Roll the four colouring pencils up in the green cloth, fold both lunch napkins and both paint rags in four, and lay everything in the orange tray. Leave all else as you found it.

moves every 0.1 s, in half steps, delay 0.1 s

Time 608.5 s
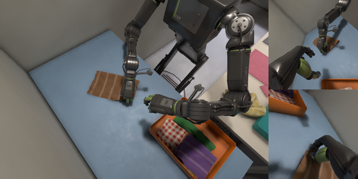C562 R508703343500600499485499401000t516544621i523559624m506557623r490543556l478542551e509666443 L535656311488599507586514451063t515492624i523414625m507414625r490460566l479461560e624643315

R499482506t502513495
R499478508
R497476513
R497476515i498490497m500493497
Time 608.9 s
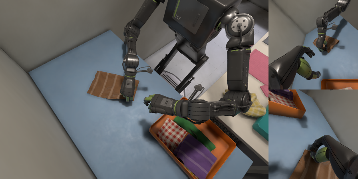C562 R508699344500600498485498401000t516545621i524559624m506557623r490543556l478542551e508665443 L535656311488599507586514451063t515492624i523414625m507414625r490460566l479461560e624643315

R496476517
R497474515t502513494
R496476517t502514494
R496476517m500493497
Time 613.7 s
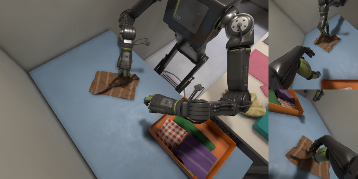C562 R503681373500600498485498401000t516545622i524557625m506557624r490543556l478542551e499663467 L535656311488599507586514451063t515492624i523414625m507414625r490460566l479461560e624643315

R509502477
R509504477
R508506478
R509508480
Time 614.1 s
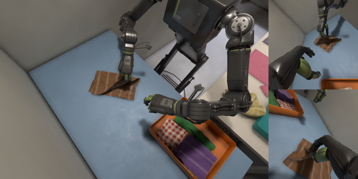C562 R505682367500600498485498401000t516545622i524557625m506557624r490543556l478542551e500664461 L535656311488599507586514451063t515492624i523414625m507414625r490460566l479461560e624643315

R510512481
R510512481
R508512481
R508512481
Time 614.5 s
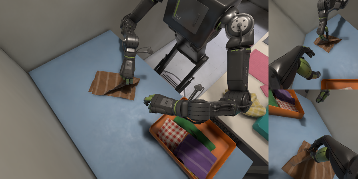C562 R507685362500600498485498401000t516545622i524557625m506557624r490543556l478542551e502665457 L535656311488599507586514451063t515492624i523414625m507414625r490460566l479461560e624643315

R509514482
R509514482
R509514482
R507516484
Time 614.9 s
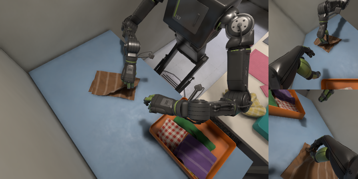C562 R508688358500600498485498401000t516545622i524557625m506557624r490543556l478542551e504666454 L535656311488599507586514451063t515492624i523414625m507414625r490460566l479461560e624643315

R507518486
R505518488
R505518488
R505520488
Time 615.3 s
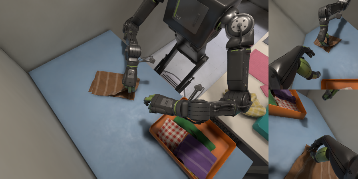C562 R510692354500600498485498401000t516545622i524557625m506557624r490543556l478542551e506667451 L535656311488599507586514451063t515492624i523414625m507414625r490460566l479461560e624643315

R505520488
R505520488
R507520489
R505516491
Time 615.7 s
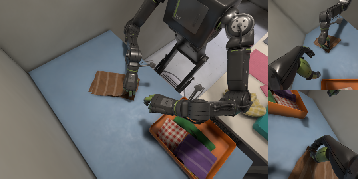C562 R511697351500600498485498401000t516545622i524557625m506557624r490543556l478542551e508667449 L535656311488599507586514451063t515492624i523414625m507414625r490460566l479461560e624643315

R503510495
R502504499
hold
hold
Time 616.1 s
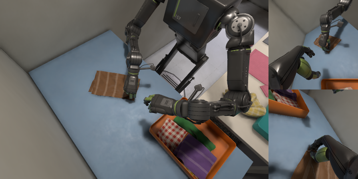C562 R512700349500600498485498401000t516545622i524557625m506557624r490543556l478542551e510668448 L535656311488599507586514451063t515492624i523414625m507414625r490460566l479461560e624643315

hold
R500496500t502512495i498492497m499494497r500500501
R499496496t501501499i499498499m499499499r500499502l500500502
R498494494t500489502i499505500m500506501r500499505l501498504
R498494494t500485503i500507501m500507502r500498505l501497507
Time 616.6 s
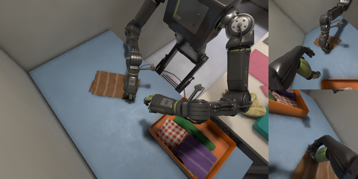C562 R512700348500600498485498401000t516544622i524558624m506557624r490543557l478542552e510668447 L535656311488599507586514451063t515492624i523414625m507414625r490460566l479461560e624643315

R499496493t499481503i500511501m501511502r500499504
R499496493t499490501i500506501m500506501l500499504
R499496493t500491500i500507500m500507500r500500502
R499496493t500497500i500503500m500503500r500500502
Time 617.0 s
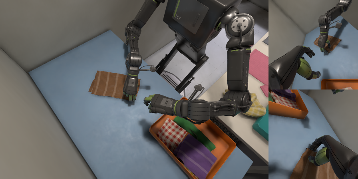C562 R511700346500600498485498401027t515526625i524568626m506568626r490541562l478539559e510667445 L535656311488599507586514451063t515492624i523414625m507414625r490460566l479461560e624643315

R499496493t500493500i500507500m500507500r500500502
R498496491t500496500i500504500m500504500r500500502
R500494490t500494500i500506500m500506500
R498490488r500499501
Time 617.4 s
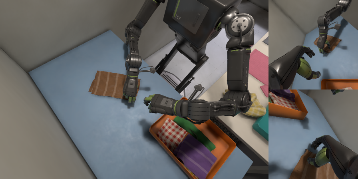C562 R511699343500600498485498401040t515520624i524574625m506574625r490541565l478539559e510666443 L535656311488599507586514451063t515492624i523414625m507414625r490460566l479461560e624643315

R498484488r500499501
R498476488
R498466491
R498456494
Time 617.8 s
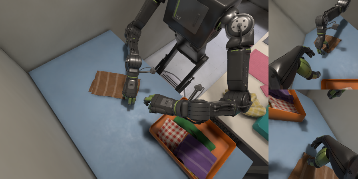C562 R511695340500600498485498401046t515516625i524577625m506577626r490540566l478539559e509665440 L535656311488599507586514451063t515492624i523414625m507414625r490460566l479461560e624643315

R500448497
R500446500
R500466503
hold
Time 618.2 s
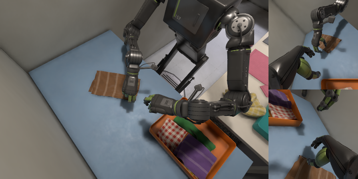C562 R510685339500600498485498401046t515516625i524577625m506578626r490540566l478539559e507662436 L535656311488599507586514451063t515492624i523414625m507414625r490460566l479461560e624643315

R500498503
hold
R498496504t500506500i500495500m500495500
R490492513500502500500 L498498507
R479484525500504500500t500506500i500495500m500495500 L493500511500498500500
R465478539497506500500t500502500i500499500m500499500 L490502516
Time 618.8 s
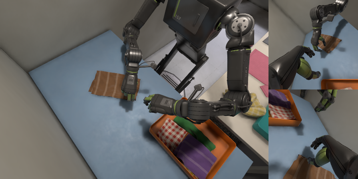C562 R509684341499600498484498401037t515521625i524573625m506573626r490540566l478539559e506661436 L535656312488599507586514451063t515492624i523414625m507414625r490460566l479461560e624643315

R456472547497506500500t501508498i500496499m500496498r500500499l501501499 L487502519
R451470551497506500500t500503499i500498499m500498499r500500499l501500500e468490539 L485502520499498498500
R451468551498508501500t501509498i499495499m500495499r500500498l500500499 L484504521
R451468551498508501500t500500501i500500501m500500501r500500501l500500501 L482504525499498498500
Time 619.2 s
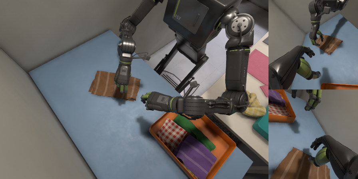C562 R499678351499600496479496402028t515527623i524570625m506570624r490540565l479539559e501661445 L532657315489599506587513453063t515492624i523414625m507414625r490460566l479461560e622644316

R452470549497506500500t500507499i500497500m500497500r500500499l500500499 L480506526
R451472551499506498500t499495501i501501501m500501501r500500501l500500501 L477506529500498500500
R449472552500508500500 L476508530500496500500
R449474552498508501500 L473508533499494498500
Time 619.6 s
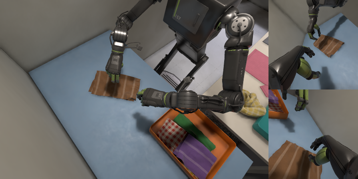C562 R488672361499600495474495404024t515529624i524568625m506568625r490540565l478539559e496659454 L527659321489599506588512454063t515492624i523414625m507414625r490460566l479461560e619646317

R449476552498508501500 L472510536497492497500
R449476552498510501500 L466510541497490497500
R451476553498510501500 L461512544497490497500
R451478553497508500500 L458514547499492498500
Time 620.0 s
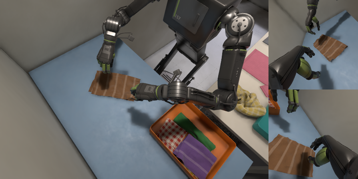C562 R476667372498600494467493406029t515525624i524569626m506569625r490540566l478539560e492656463 L520662329491600504591510460063t515492624i523414625m507414625r490460566l479461560e614648319

R449478552496508501500 L457514548499492498500
R451478551497508503500 L460514549499492496500
R451478551498508501500 L460514549499492496500
R451478551498510501500 L458518550499490498500
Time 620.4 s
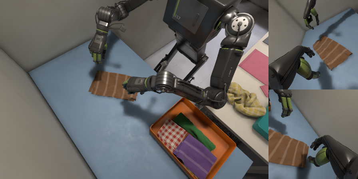C562 R465662384496600491462490408029t515525624i524569626m506569625r490540566l478539560e489653474 L511666339494600503594507465063t515492624i523414625m507414625r490460566l479461560e604651323

R450478549498512501500 L455522550499488498500
R450480549498512501500 L457528551497490497500
R448482547498510501500 L457530551497492497500
R449482545498512501500 L457532548499490498500
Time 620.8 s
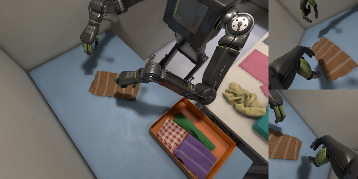C562 R453658395495599490454489412029t515525624i524569626m506569625r490540566l478539560e488649482 L500671350496600501596504473063t515492624i523414625m507414625r490460566l479461560e594653329

R449482542497512503500 L458534547499490498500
R450484541497512503500 L461536547500490497500
R455486540498512501500 L463534546499490498500
R464488532498510501500 L471528537499492498500
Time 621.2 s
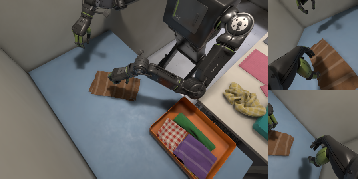C562 R441655404493599489446487417029t515525624i524569626m506569625r490540566l478539560e487646488 L491680361499600501598501480063t515492624i523414625m507414625r490460566l479461560e585656337

R475490523498508501500 L479518525500494500500
R489494509 L490508513
R500496500
hold
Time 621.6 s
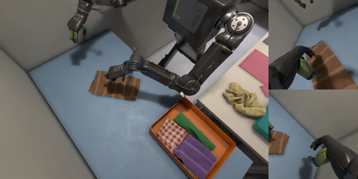C562 R436654408492599488443486419029t515525624i524569626m506569625r490540566l478539560e487644491 L486683366499600500599501484063t515492624i523414625m507414625r490460566l479461560e581657342

hold
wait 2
L503498497
R504498499 L505498496
hold
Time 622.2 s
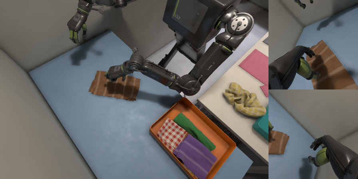C562 R436654408492599488443486419029t515525624i524569626m506569625r490540566l478539560e487644491 L486683365499600500599501483063t515492624i523414625m507414625r490460566l479461560e581657342

hold
R504496499
L503498500
L500502500
L498510501
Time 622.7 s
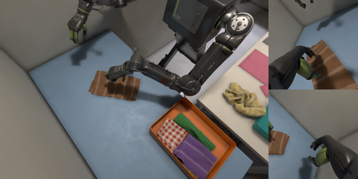C562 R436654408492599488443486419029t515525624i524569626m506569625r490540566l478539560e487644491 L486684365499600500599501483063t515492624i523414625m507414625r490460566l479461560e581657342

L494518502
L490526503
L485532504
L485534504
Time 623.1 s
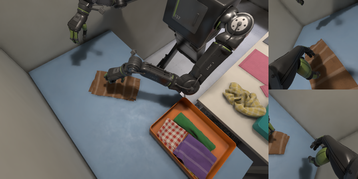C562 R436654408492599488443486419029t515525624i524569626m506569625r490540566l478539560e487644491 L484689366499600500599501483063t515492624i523414625m507414625r490460566l479461560e581658344

L485534504
L487532503500502500500
L490526503
L494516502
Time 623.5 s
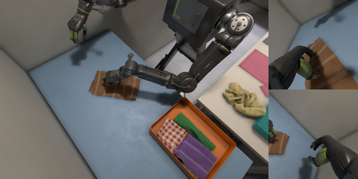C562 R436654408492599488443486419029t515525624i524569626m506569625r490540566l478539560e487644491 L481697366500600500598500482063t515492624i523414625m507414625r490460566l479461560e579658347

L500512500
L502510499
L503510500
L501510502
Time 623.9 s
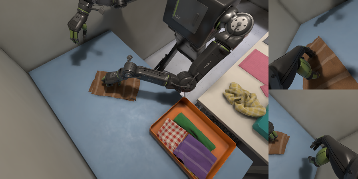C562 R436654408492599488443486419029t515525624i524569626m506569625r490540566l478539560e487644491 L480700366499600500598501482063t515492624i523414625m507414625r490460566l479461560e578659348

L501512502
L503512500
L503510500
L504508499
